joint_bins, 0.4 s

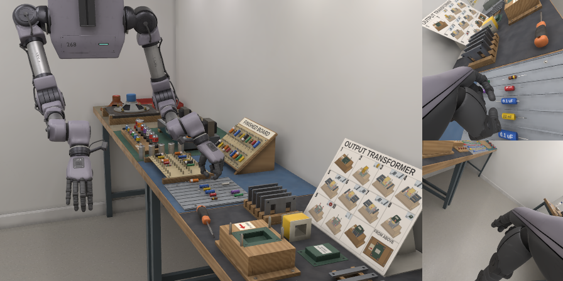R joints 26 -12 61 164 51 -172, 621 -38 901, 0 -1 -100, 100 0 0, 96, tips 15 -12 123, 26 105 124, 5 106 125, -16 106 122, -40 102 103. L joints -10 14 94 -13 -61 48, 398 418 859, -7 -1 -100, -76 -64 6, 4, tips 15 -33 108, 22 -60 109, 5 -43 74, -11 -40 66, -27 -38 59. Torso joints 606. Base. Camera 2176 -24 1516, -94 23 -27, 24 97 1

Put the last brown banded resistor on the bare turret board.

128 128 128 128 128 128 255 128 128 128 128 128 128 128 128 128 128 128 128 128 128 128 159 120 87 110 141 147 11 128 128 128 128 128 128 128 128 128 128 128 128 128 128 128 128 128 128 128
